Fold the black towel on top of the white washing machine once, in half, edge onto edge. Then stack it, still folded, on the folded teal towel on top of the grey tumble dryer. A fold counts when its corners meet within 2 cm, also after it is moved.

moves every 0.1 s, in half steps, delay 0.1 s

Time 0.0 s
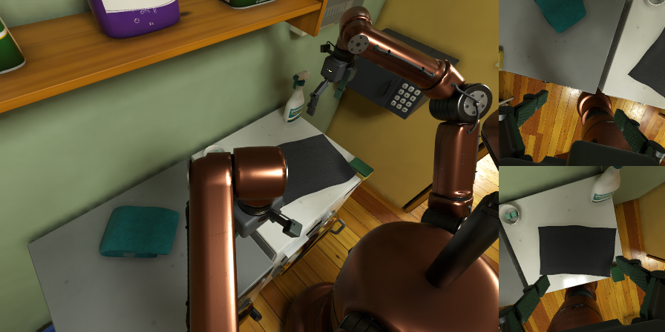C553 R572634421500600500576500565138e648597385 L507640302500600500576500565138e505615226

hold
R501502497 L505502511
R501506494501502502497e512504507 L510506527504502502494e493500519
R503514491504502502500e522504512 L523514557505504504500e487500539
R504522488505504504493e533506517 L534522588509508506492e478502562
R505530482507504503500e542508520 L544528615512510507500e480496580
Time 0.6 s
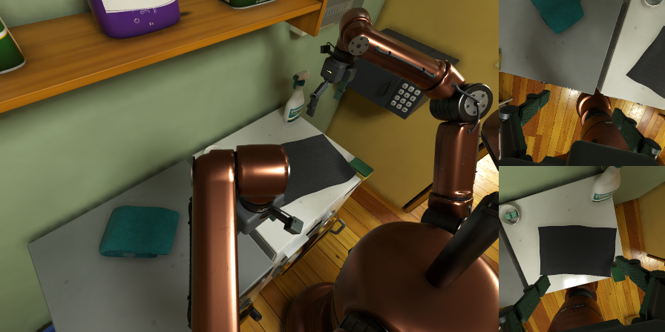C553 R572634420500600500576500564135e650597386 L508640305499600501576500565132e504614228

R505536478508506505496e547512524 L548532631514512507493e489488586
R506544472509508506500e553518530 L550534639515512509500e500480588
R507552467510508508495e555522533 L553536642515512509493e507474591
R509556466511510510500e556526535 L554536644515512509500e514474594
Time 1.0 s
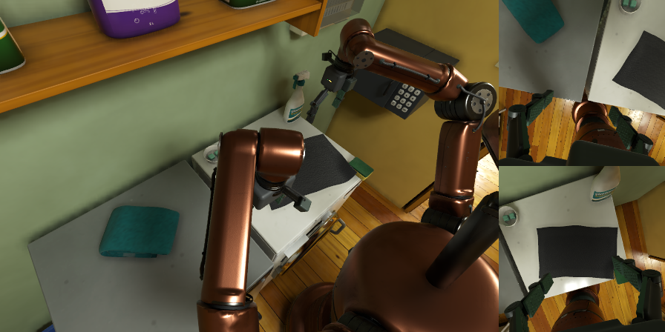C553 R573640417498600505578499562128e656599389 L515645324496600507580499561122e502613240

R509558463513510508494e552528535 L555536646517512508493e517478599
R508558461513510508500e546532534 L555536646518512510500e520480599
R508560461513510508494e538532532 L554536644518512510494e522484600
R506560462511510510500e535528527 L552536645518512510500e526486602
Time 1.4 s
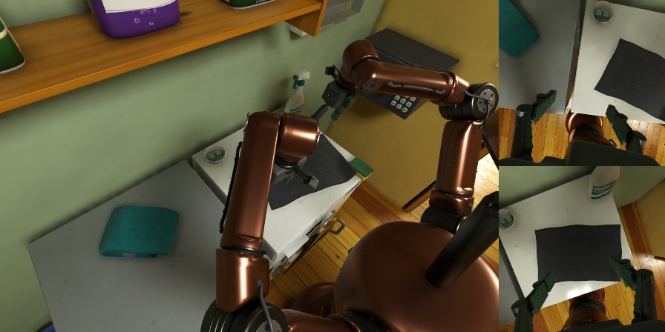C553 R574648412494599512582498558118e664603394 L523651346492599515583499555112e505609256

R508560461511510510495e530526524 L554536644517512508494e530490605
R506560462513510508500e526520519 L552536645517512508500e534494607
R506560462513510508495e521520517 L552536645518512510493e538498606
R506560462513510508500e517518515 L552536645518512510500e541502607
